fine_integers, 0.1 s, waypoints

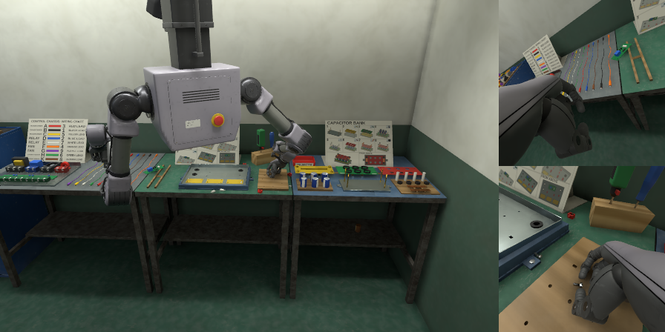R 374 -535 793, 1 41 -91, 95 -28 -12, 7, tips 16 31 109, 22 62 110, 5 43 75, -11 40 66, -27 38 60. L 460 310 1007, 0 0 -100, -100 0 0, 8, tips 15 -30 108, 22 -63 110, 5 -43 74, -11 -40 66, -27 -37 59. Base. Camera -1066 326 1599, 82 -41 -40, -46 -89 -1
37360,-53525,79332,-22533,-16351,-3559,675,1554,3086,10878,2222,6192,10988,500,4330,7466,-1131,4014,6616,-2702,3750,5966,45974,31009,100699,22188,-22237,20,832,1528,-2989,10814,2233,-6303,10982,500,-4339,7394,-1132,-4019,6580,-2699,-3733,5919,0,0,0

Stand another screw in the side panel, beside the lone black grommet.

37361,-53524,78932,-22597,-16271,-3525,714,1564,3103,10876,2226,6209,11020,500,4423,7430,-1128,4088,6612,-2699,3733,6017,46028,31049,100724,22208,-22168,32,865,1522,-2996,10815,2239,-6309,10982,500,-4340,7404,-1138,-4018,6590,-2726,-3727,5927,-1,-15,-1
